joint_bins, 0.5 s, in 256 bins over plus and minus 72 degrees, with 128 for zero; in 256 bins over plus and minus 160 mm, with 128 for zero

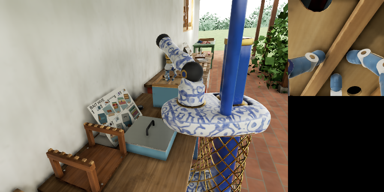R joints 65 60 -46 69 43 67 -88, 80 -585 214, 1 0 -100, 91 -40 1, 35, tips 0 -26 147, 22 13 147, -22 13 146. Torso joints 594. Base. Camera 310 818 649, 1 -92 -38, -100 2 -8

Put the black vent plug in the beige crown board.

124 121 127 129 123 134 130 125 128 115 128 140 135 128 116 134 128 128 128 128 128
